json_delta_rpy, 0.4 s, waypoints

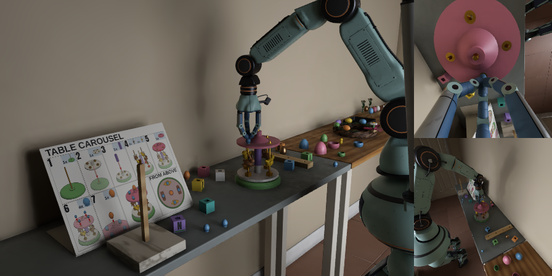R 469 9 997, 0 0 -100, -54 84 0, 0, tips 0 -8 147, 6 3 147, -6 3 147. Base. Camera -99 1247 1354, 50 -83 -26, -86 -51 -2

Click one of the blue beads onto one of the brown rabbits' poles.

{"arm": {"position": {"x": -0.7, "y": 0.1, "z": -15.2}, "thumb": {"thumb_x": 0.0, "thumb_y": 7.0, "thumb_z": -3.0}, "index": {"index_x": -9.0, "index_y": -5.2, "index_z": -5.1}, "middle": {"middle_x": 9.0, "middle_y": -5.3, "middle_z": -5.1}}}
